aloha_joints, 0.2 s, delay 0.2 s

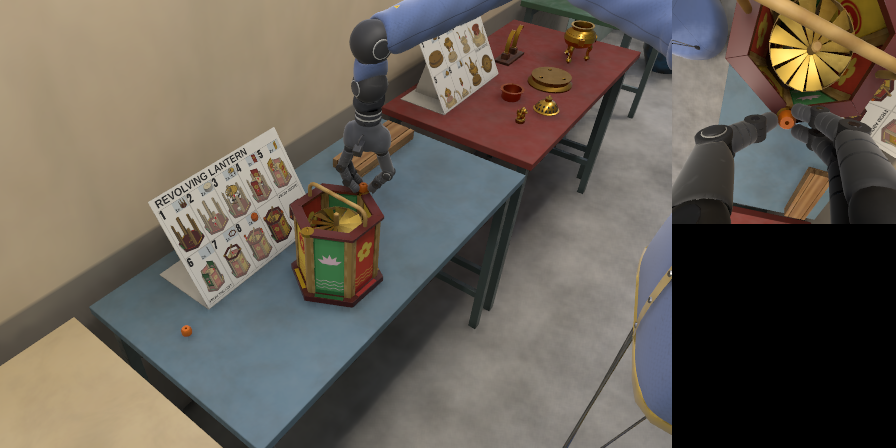R joints 95 50 -110 102 -74 0 140, 750 -348 243, 1 0 -100, 100 2 1, 17, tips 0 -19 175, 15 19 176, -15 21 177. Torso joints 833. Base. Camera 358 707 1078, 31 -69 -65, -91 -40 0
[1.666, 0.870, -1.914, 1.780, -1.287, -0.006, 2.447, 0.11, 0.000, -0.019, 0.175, 0.015, 0.019, 0.176, -0.015, 0.021, 0.177, 0.833, 0.000, 0.000, 0.000]

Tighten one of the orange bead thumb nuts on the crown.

[1.702, 0.865, -1.950, 1.786, -1.276, 0.014, 2.453, 0.11, 0.000, -0.019, 0.174, 0.015, 0.018, 0.176, -0.015, 0.021, 0.177, 0.830, 0.000, 0.000, 0.000]
